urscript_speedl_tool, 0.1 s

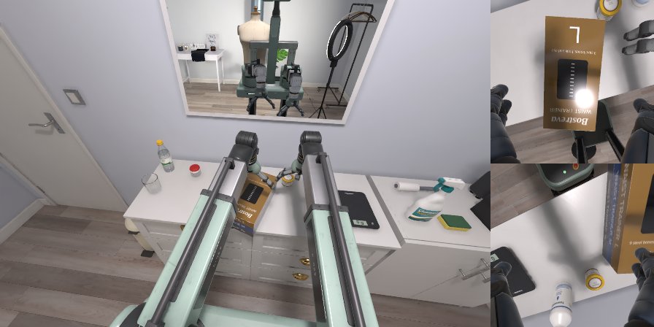R 231 618 545, 0 100 0, -89 0 45, 126, tips 0 -95 132, 12 92 134, -12 92 134. L 26 584 546, 9 98 20, 90 1 -44, 126, tips 0 95 132, 12 -94 134, -12 -94 134. Camera 808, 0 66 75, 100 0 0

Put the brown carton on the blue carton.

speedl(in_tool([0.000, 0.000, 0.000, 0.00, 0.00, 0.00]), a=5) # right
rq_move(0) # right
set_thumb([0.000, 0.000, 0.000]) # right
set_index([0.000, 0.000, 0.000]) # right
set_middle([0.000, 0.000, 0.000]) # right
speedl(in_tool([0.000, 0.000, 0.000, 0.00, 0.00, 0.00]), a=5) # left
rq_move(0) # left
set_thumb([0.000, 0.000, 0.000]) # left
set_index([0.000, 0.000, 0.000]) # left
set_middle([0.000, 0.000, 0.000]) # left
